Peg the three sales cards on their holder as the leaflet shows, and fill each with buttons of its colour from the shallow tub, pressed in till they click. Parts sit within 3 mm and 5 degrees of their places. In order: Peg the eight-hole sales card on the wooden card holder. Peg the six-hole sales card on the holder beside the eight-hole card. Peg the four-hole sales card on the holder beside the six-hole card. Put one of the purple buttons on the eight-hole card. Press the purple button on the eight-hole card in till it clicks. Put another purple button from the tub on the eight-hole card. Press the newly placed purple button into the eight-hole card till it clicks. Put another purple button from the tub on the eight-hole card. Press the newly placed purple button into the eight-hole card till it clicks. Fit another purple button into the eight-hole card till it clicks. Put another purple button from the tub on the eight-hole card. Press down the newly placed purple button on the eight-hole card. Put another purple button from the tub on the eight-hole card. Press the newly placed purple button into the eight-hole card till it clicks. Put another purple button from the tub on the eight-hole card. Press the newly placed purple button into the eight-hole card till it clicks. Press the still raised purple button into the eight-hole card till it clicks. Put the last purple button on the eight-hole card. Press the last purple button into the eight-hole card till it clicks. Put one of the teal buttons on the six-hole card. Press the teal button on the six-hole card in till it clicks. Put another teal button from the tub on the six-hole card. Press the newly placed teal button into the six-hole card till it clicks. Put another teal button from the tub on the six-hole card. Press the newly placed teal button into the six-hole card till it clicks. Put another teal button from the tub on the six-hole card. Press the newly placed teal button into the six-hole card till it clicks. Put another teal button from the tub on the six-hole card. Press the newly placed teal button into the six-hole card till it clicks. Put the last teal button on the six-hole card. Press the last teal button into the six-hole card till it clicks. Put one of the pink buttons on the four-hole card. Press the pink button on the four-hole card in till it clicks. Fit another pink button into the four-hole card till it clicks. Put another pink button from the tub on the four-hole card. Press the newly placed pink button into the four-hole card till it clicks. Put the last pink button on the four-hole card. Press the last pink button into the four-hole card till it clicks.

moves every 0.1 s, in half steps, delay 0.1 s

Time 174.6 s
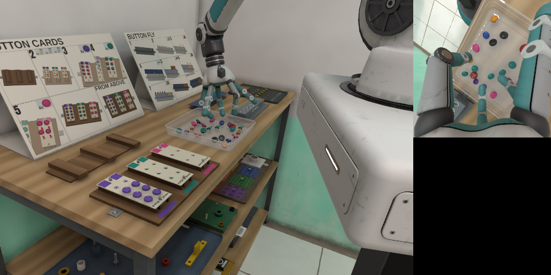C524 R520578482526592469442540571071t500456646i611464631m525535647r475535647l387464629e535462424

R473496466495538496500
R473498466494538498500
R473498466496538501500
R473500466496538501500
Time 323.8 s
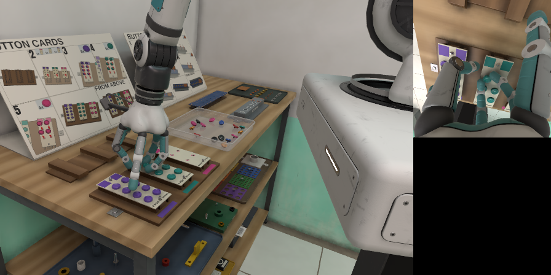C524 R469585404487599495591514538030t500479645i604466637m516517646r484518646l396466636e513431382

R493498496t500497501m499503500r501502500l493498494
R493496496t500495501m501505500r500504500
R493494496t500494500m503507500r498506500
Rt500491500i501500499m505510500r495510500
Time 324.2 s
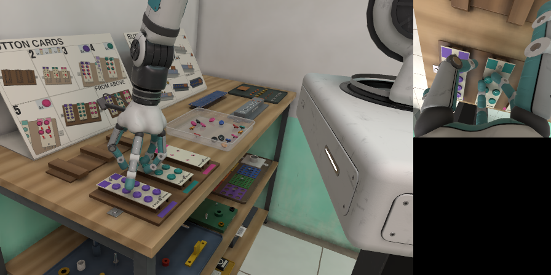C524 R467585403487599495591514538038t500474647i612463630m517522647r483522647l387464629e513431382

Rt500492500m505509500r495509500
Rt500495500m503504500r496505500
Rm501500500r499501500
R502496501r500499500
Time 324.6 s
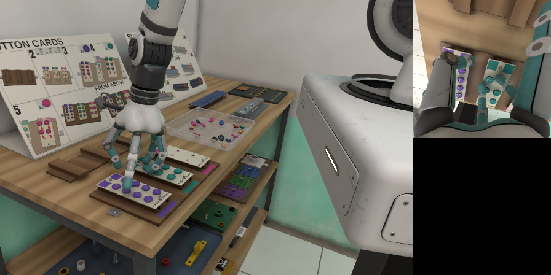C524 R466584403487599495591514538058t500464647i613463629m522531647r479531647l387464629e513431381

R500490500
R499484497
R499484497
R501488496
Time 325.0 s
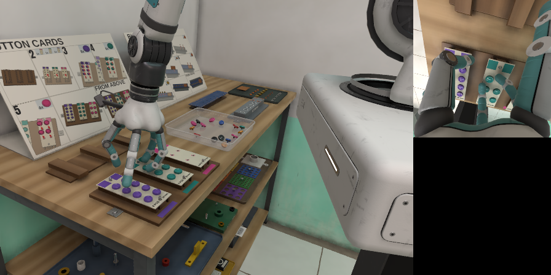C524 R466582402487599495591514538057t500464647i613463629m521530647r479530647l387464629e514430380

R510494482
R518500468
R515502473
R505504489
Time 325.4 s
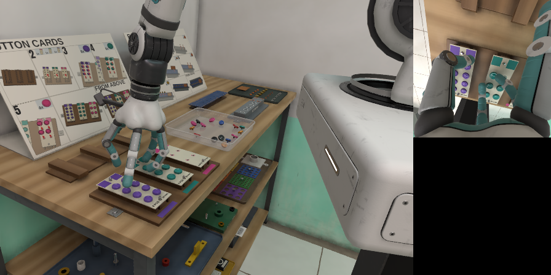C524 R468582398487599495591514538057t500464647i613463629m521530647r479530647l387464629e514428378

R500504500
R502506501
R502506501
R503508499
